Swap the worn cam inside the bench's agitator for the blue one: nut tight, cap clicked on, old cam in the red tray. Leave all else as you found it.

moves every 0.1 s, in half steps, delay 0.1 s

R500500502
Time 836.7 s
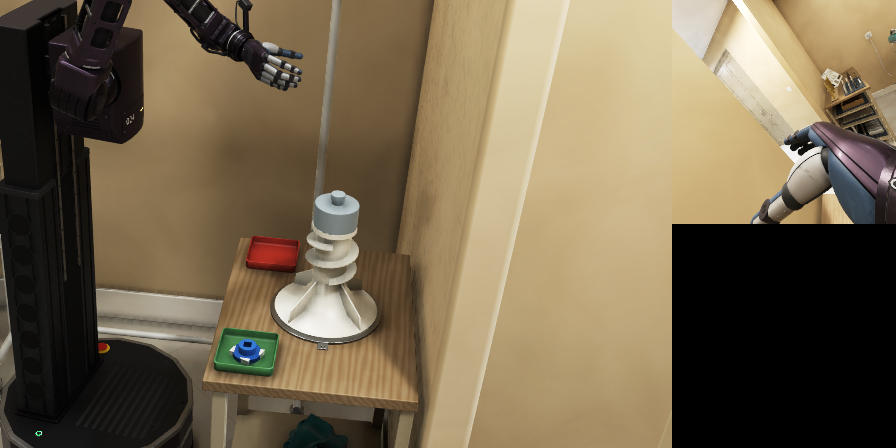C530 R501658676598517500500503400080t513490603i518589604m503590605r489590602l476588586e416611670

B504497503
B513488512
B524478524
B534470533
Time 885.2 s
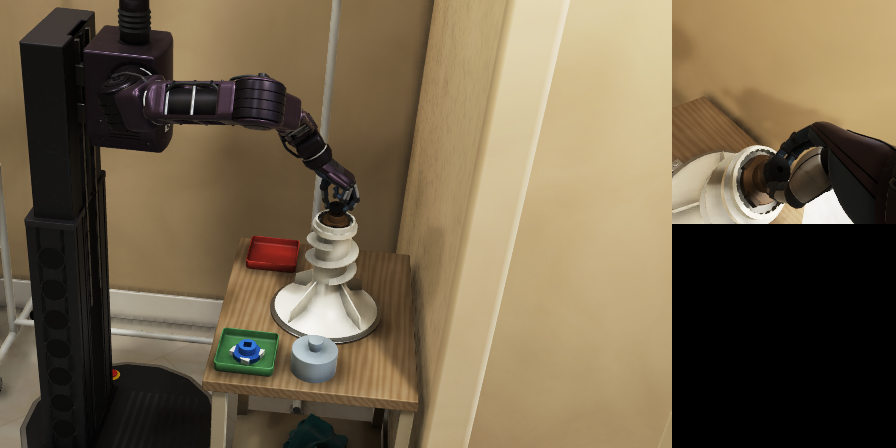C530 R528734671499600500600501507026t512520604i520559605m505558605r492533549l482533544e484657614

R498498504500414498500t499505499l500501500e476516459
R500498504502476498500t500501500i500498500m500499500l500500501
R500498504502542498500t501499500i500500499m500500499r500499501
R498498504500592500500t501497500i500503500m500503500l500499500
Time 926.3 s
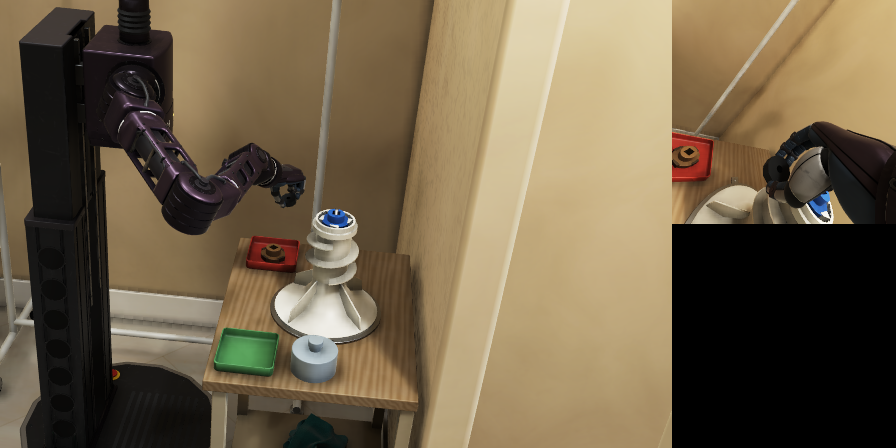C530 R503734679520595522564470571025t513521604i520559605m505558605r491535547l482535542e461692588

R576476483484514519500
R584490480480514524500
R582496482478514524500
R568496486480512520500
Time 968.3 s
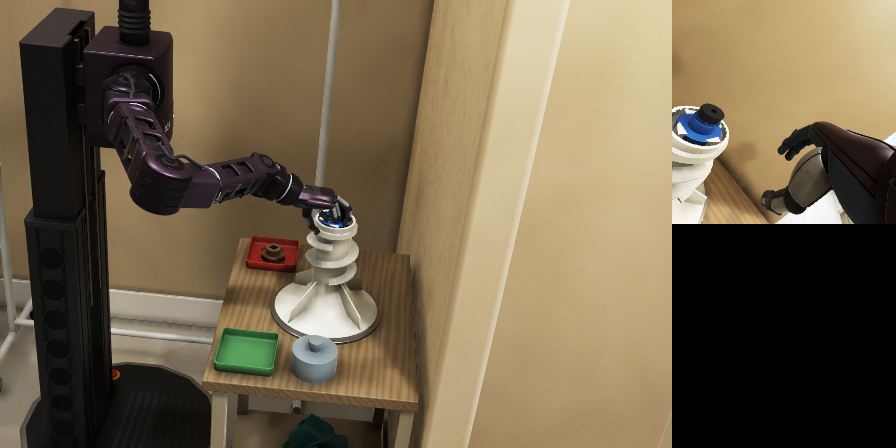C530 R524730640538592508591461517046t513510604i520568605m506569605r492534556l482533550e447683579

R491542447e436558494
R493550449500500498500e444544497
R493560447500500500500e452534499
R492574441498500504500e458532502
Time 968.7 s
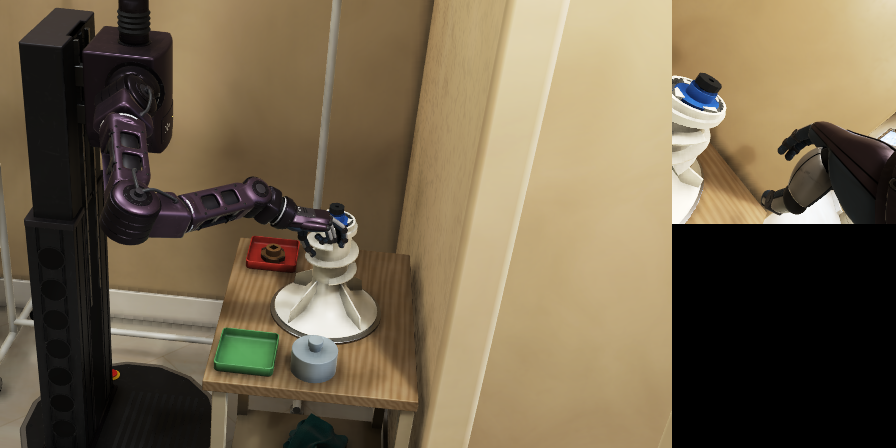C530 R522738629540591508590460518046t513510604i520568605m506569605r492534556l482533550e434695578

R493586449497502512500e475538508
R497596468496504520500e496546516
R501600486496506526500
R502602498495508530500
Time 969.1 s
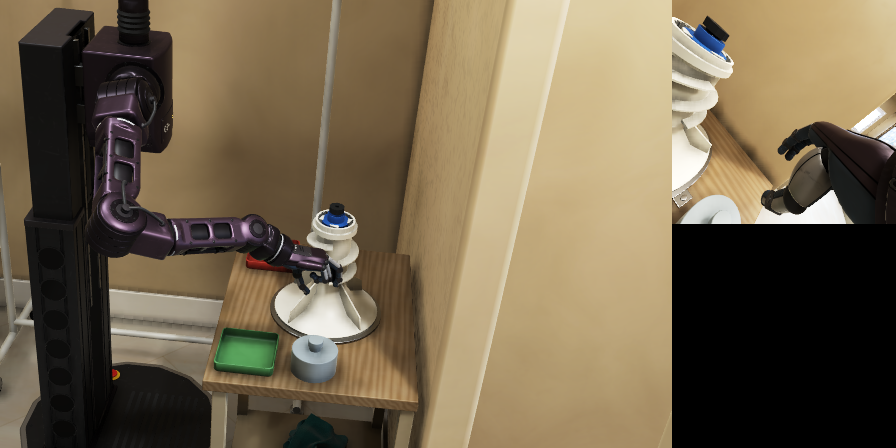C530 R521755619533594506593467517046t513510604i520568605m506569605r492534556l482533550e429703579

R504586502495508528500
R502560502496506520500
R500532502497504510500
R500516502
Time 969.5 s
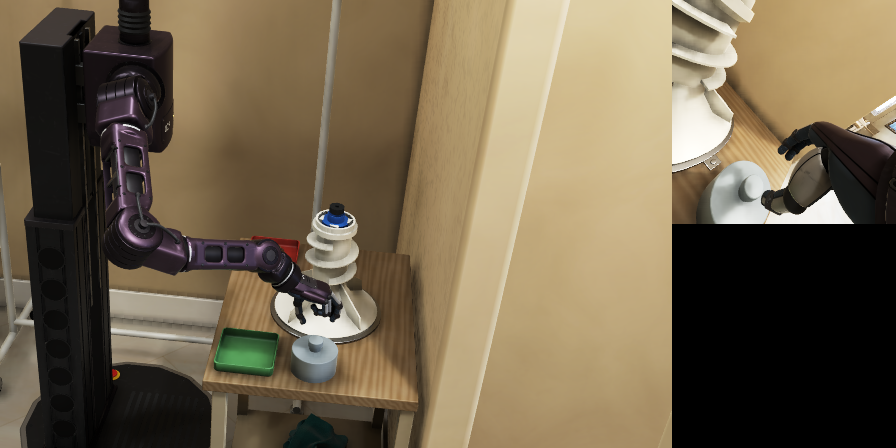C530 R521773618515599502598485514046t513510604i520568605m506569605r492534556l482533550e435712584

hold
R500500502
hold
hold
R500500502500500502500
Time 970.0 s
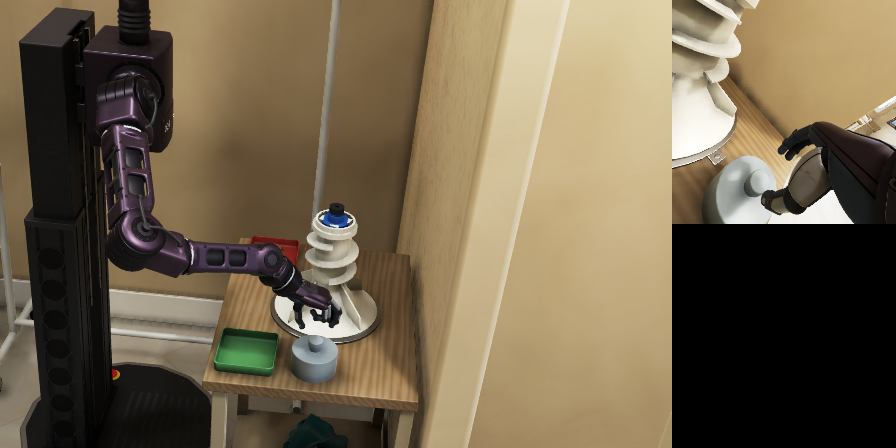C530 R521775618514599501598486513046t513510604i520568605m506569605r492534556l482533550e436713585

R500506502500500504500
R502516502499500508500
R504532502499500514500
R506542505498500518500
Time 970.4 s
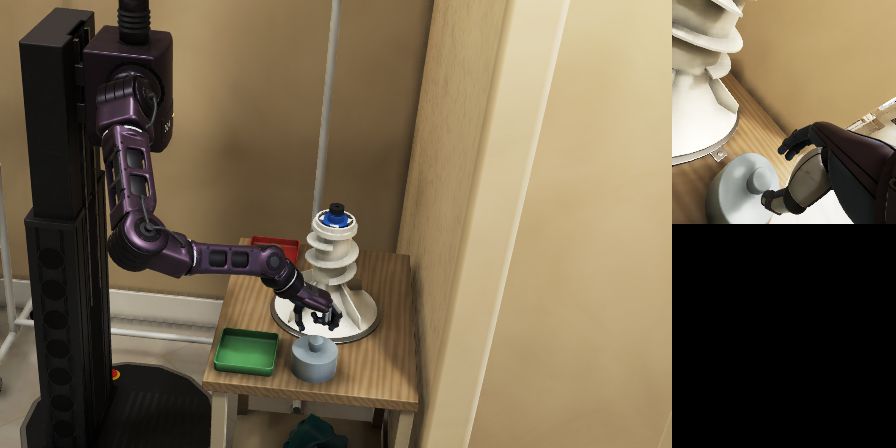C530 R521777618510600501599490513046t513510604i520568605m506569605r492534556l482533550e437713586

R504544504498500516500
R502536502499500510500
R500524500
R500512502
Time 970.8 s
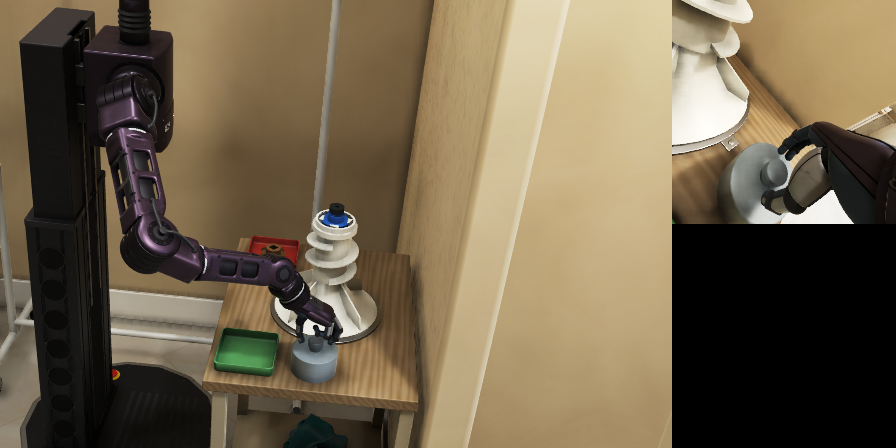C530 R522786618500600500599500513046t513510604i520568605m506569605r492534556l482533550e441716589

hold
hold
R500500502
Rt500512501i500488500m500488500
hold
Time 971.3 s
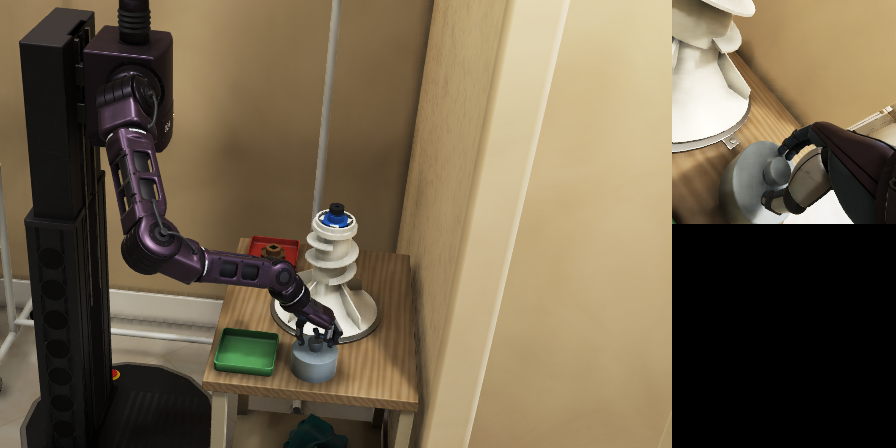C530 R522787618500600500599500513046t513510604i520568605m506569605r492534556l482533550e442717590

Rt500511500i500487500m500487500
Rm500494500
Rt500505499i499497499m499498499
Rt501515496i498495498m499495497r500500498l500500498
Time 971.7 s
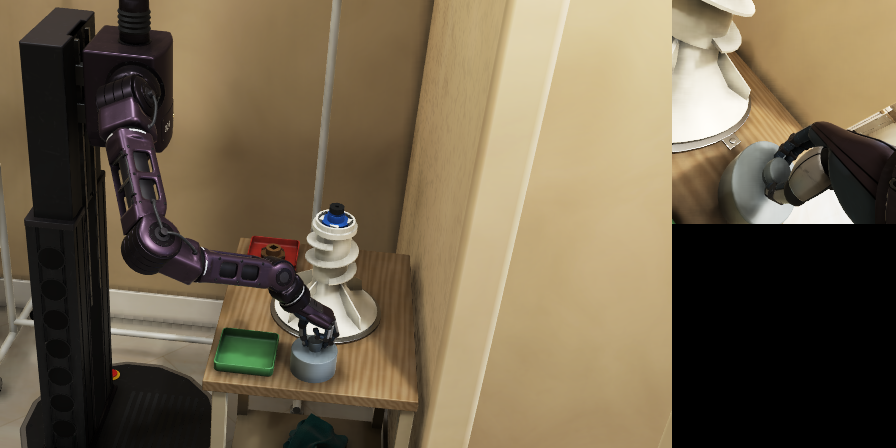C530 R522787618500600500599500513026t512518605i521557606m506557606r492534556l482533550e442717590

Rt502524493i498491497m499492496l501500498
Rt503524492i499489497m500490496r500500497
Rt502523492i499487496m500489496l501501498
Rr500500498
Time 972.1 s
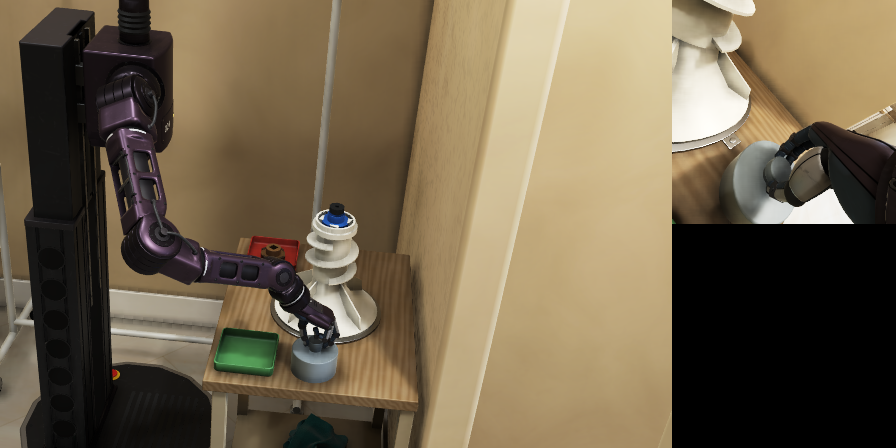C530 R522787618500600500599500513024t513521604i520558606m505558605r492533553l482533548e442717590

Rr500500498l500500498
Rr500500498l500500498
hold
Rt503523493r500500498l500500498
R500490502
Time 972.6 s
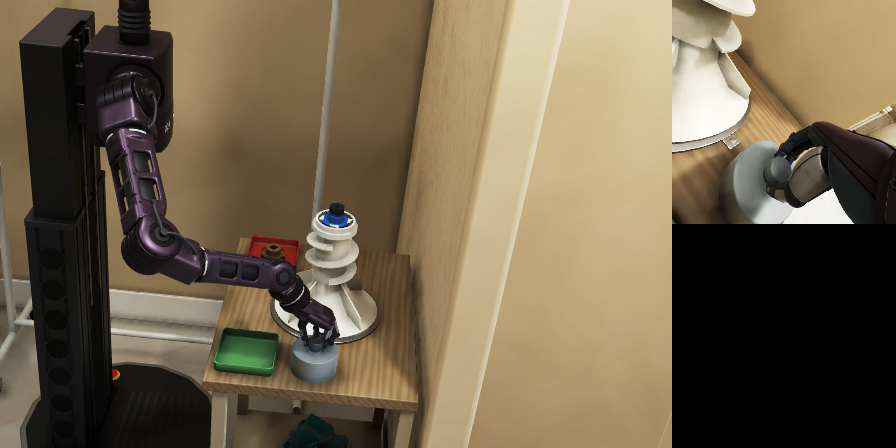C530 R522787618500600500599500513024t512521604i521557605m505558605r492533551l482533545e442717590

R498478502
R498456502m500489496r500501498l500501499
R498436502500498496500
R498416502501498486500
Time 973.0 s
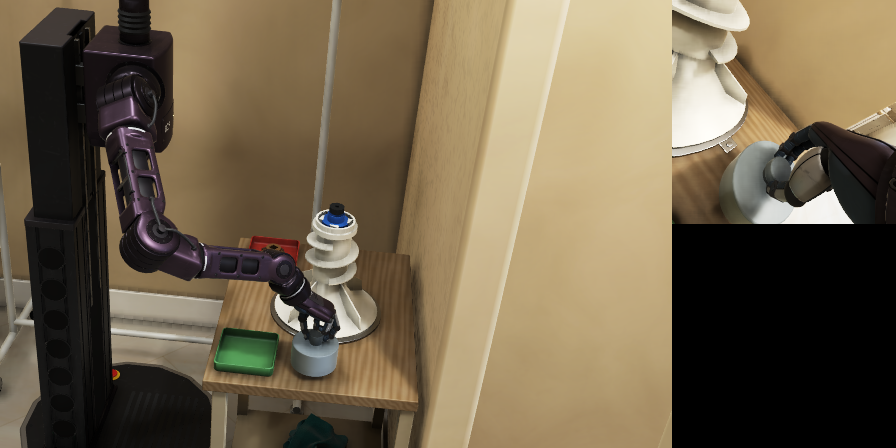C530 R522781618501600500599499513024t512521604i521557605m505557605r492534548l482534544e441715588

R496402502504498478500
R494390501505496470500
R494384501505496464500
R496382504505496464500
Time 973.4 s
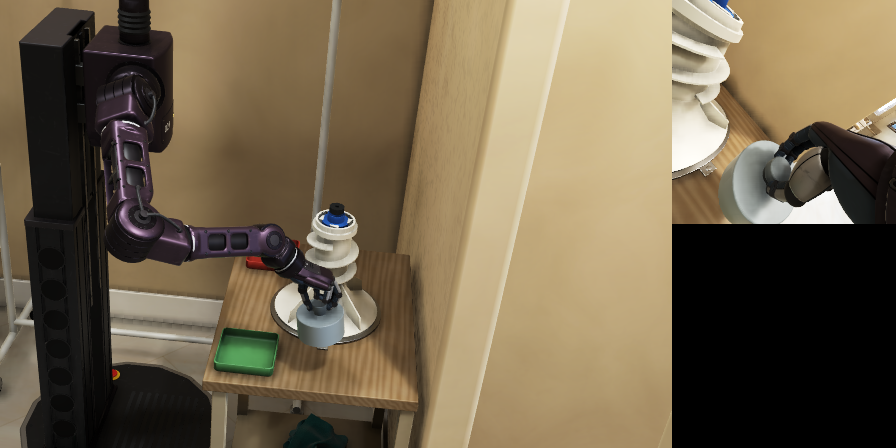C530 R522760618518598503597482515024t512521604i521557605m505557605r492534548l482534544e436706582

R497386510505494468500
R502394524504494478500
R504400541501494490500
R508404559500494500500
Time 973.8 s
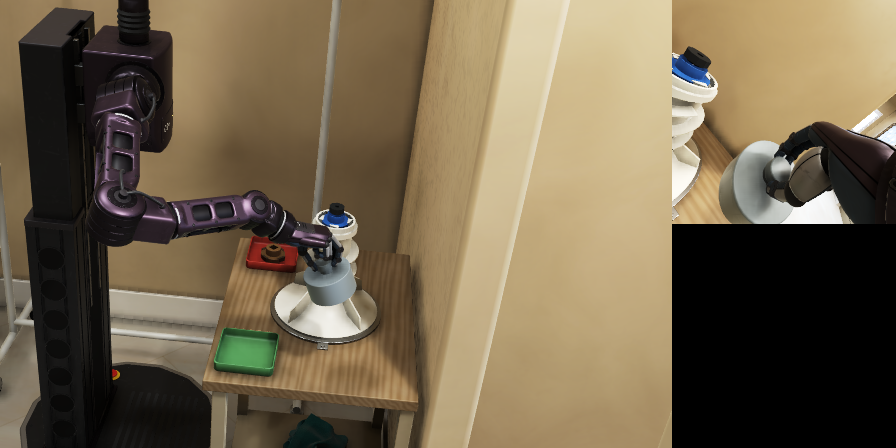C530 R522737621536593507591463517024t512521604i521557605m505557605r492534548l482534544e429695577

R511408571499492508500
R511412577497492512500
R510418581497492514500
R512438586496492516500
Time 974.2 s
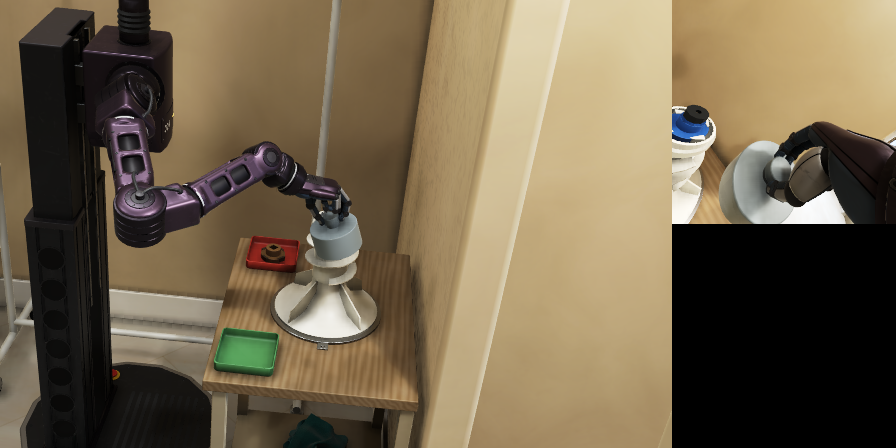C530 R524718635531595507592468522024t512521605i521557605m505557605r492534548l482534544e439696579

R513462590494492520500e606498548
R515484596494494522500e604476550
R515498598494494524500e597460554
R515506596494494525500e591454559
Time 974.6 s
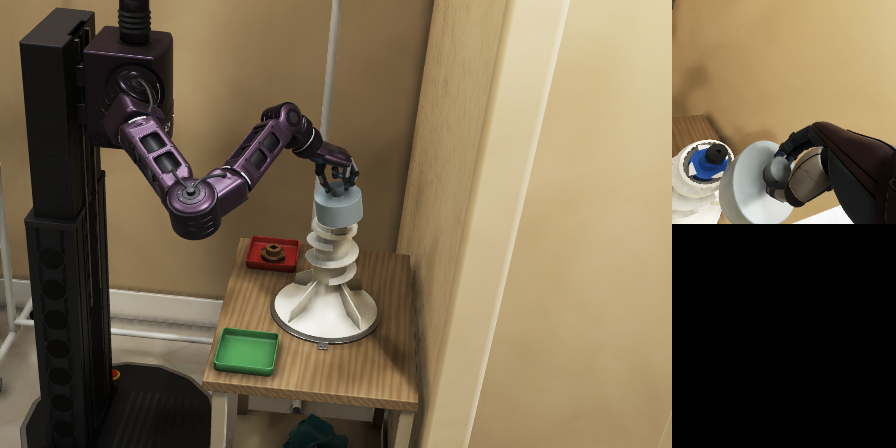C530 R526712654517598505594483528024t512521605i521557605m505557605r492534548l482534544e461697589

R513506592492494523500e581446560
R509504571494496518500e558448548
R504502547497498512500e535462533
R500500522e513482511
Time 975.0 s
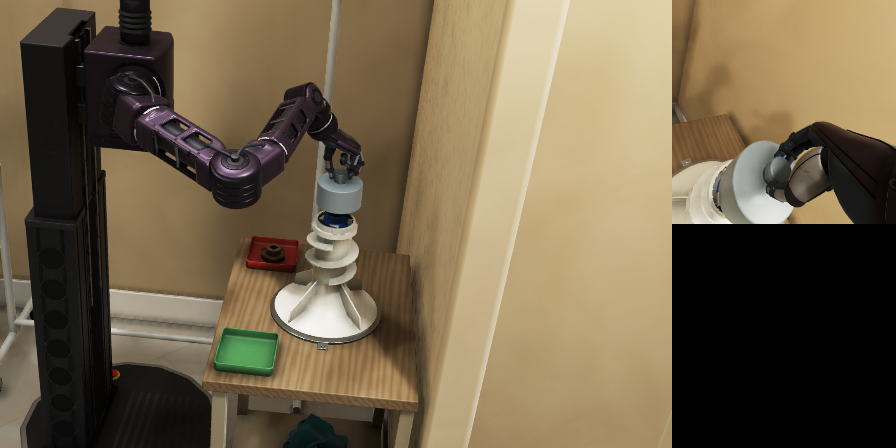C530 R528714670501600500595499532024t512521605i521557605m505557605r492534548l482534544e477686601

hold
Rt504523492i497487496r500501499l500501499
hold
hold
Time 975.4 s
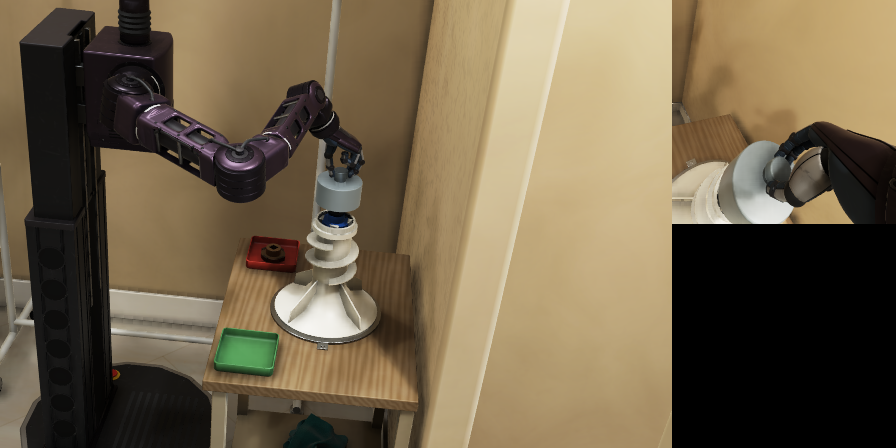C530 R528714671500600500595500532024t513520604i520557605m505557605r492535547l482535543e479684603

R498506502t504532487i498482494m499485494r499501500
R498516502t504534485i498481493m499484493e496498496
R498532502t504535485i497480493e495498493
R498542502e495498493
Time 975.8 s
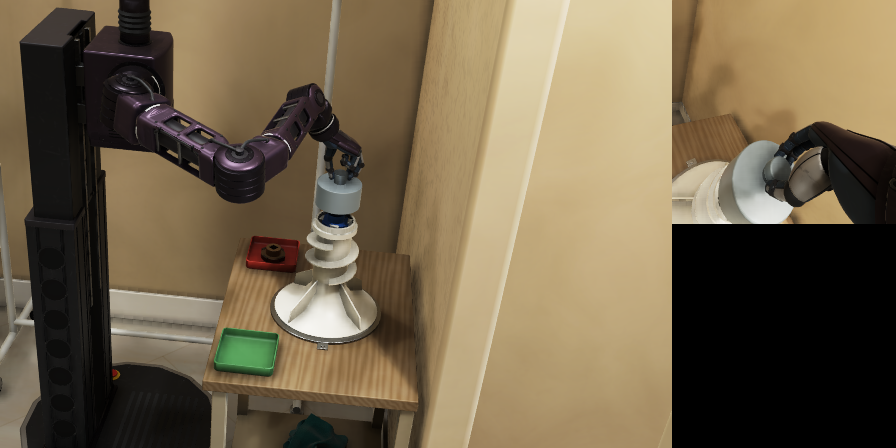C530 R528716671500600500595500532023t514521604i521557605m505557605r491536547l482535543e479684603

R498542502502500500500m500484493e495496493
R498536502e496492496
R498528502t503534485e498494498
R498524502e498498498
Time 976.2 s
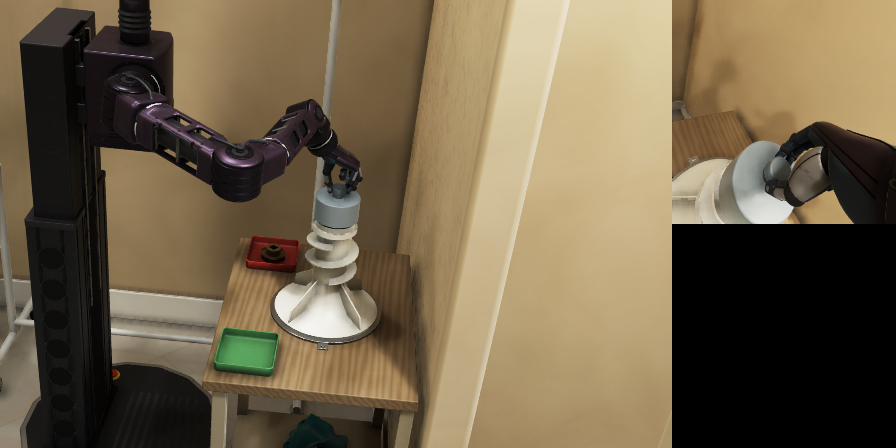C530 R528724671500600501595500532023t514521605i519557605m505557605r491536547l481535543e478683601

R498522502e498502498
R498520502
R498518502
R498524502
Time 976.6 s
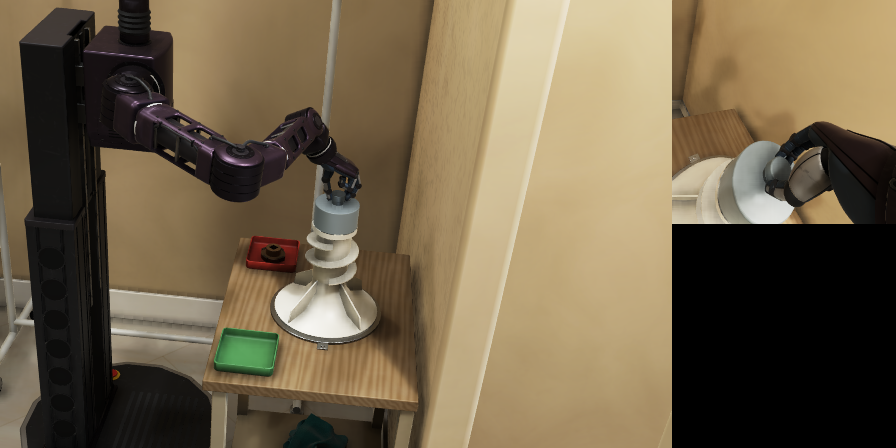C530 R528728672500600502595499532023t513521605i519557605m505557605r491536547l481535543e478683601

R498530502
R498536500t503535484i498481493
R500538500
R500538500
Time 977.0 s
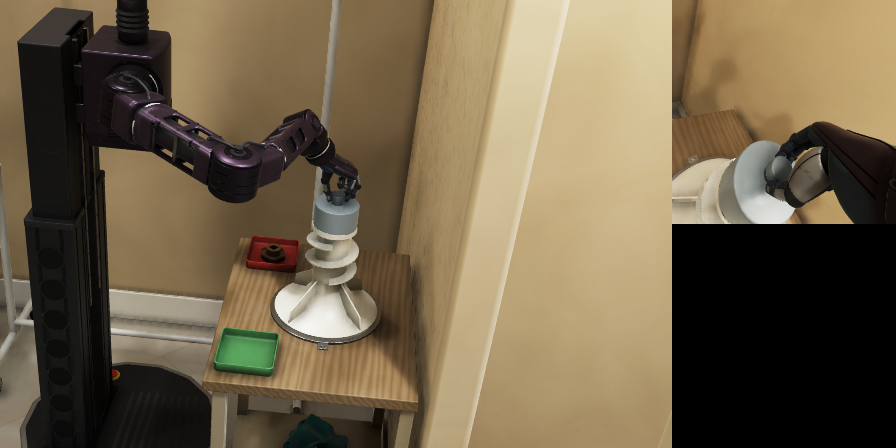C530 R528729672502600502595498532023t513521604i519557605m505557604r491536547l481535543e478684601

R498538500497500506500
hold
hold
R500532500t503533486i498482494m499485494
R498524500t503530488i499484495m499486495
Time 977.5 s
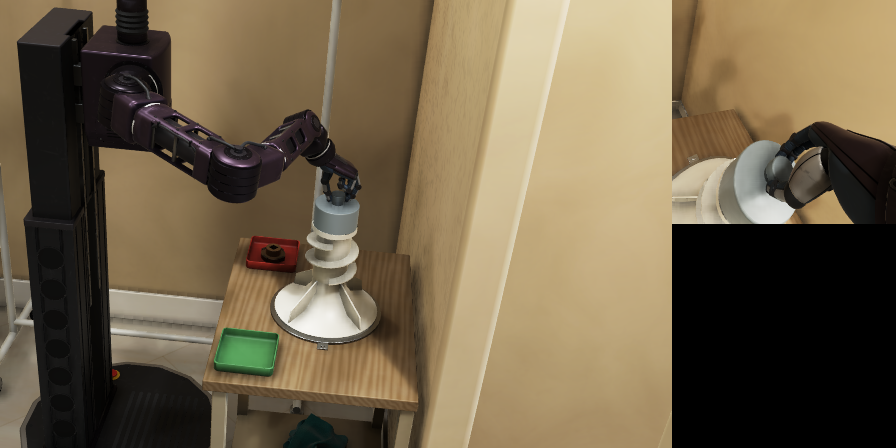C530 R528729672501600502595498532023t513521604i519557605m505557604r491536547l481535543e478684601

R498514500t503528490i499485496m500487496
R498504500t502527491i499486496m500488496
R498498502t502526491
R498494502t501525492m500488496
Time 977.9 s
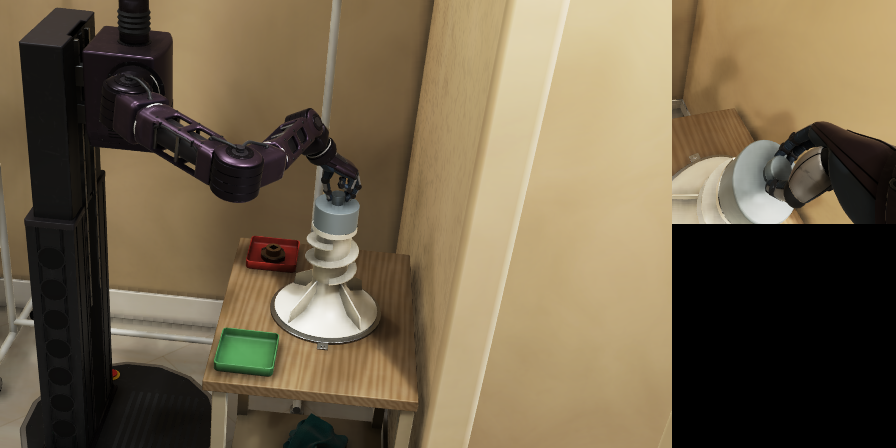C530 R528728671500600501595500532023t514521604i521557605m505557605r491536547l481535543e478684601

R498494502i498487496m500489496
Rt501524492
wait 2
Rt500512497i499493499m500494498
Rt500500501i500499500m500499500
Rt500498500i500502500m500502500
Rt500496500i500504500m500504500
